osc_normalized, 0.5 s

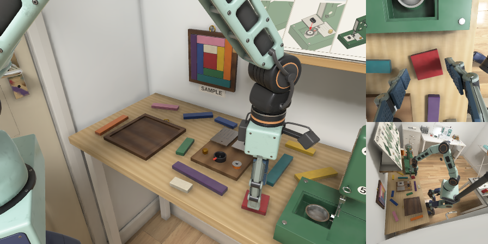R 528 -98 810, 1 0 -100, -76 -65 -1, 70. Base. Camera 202 -432 1248, 35 79 -51, 91 -42 -3

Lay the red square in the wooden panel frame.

[-0.001, 0.003, -0.147, 0.000, 0.000, 0.000, -0.01, 0.000, 0.000, 0.000]
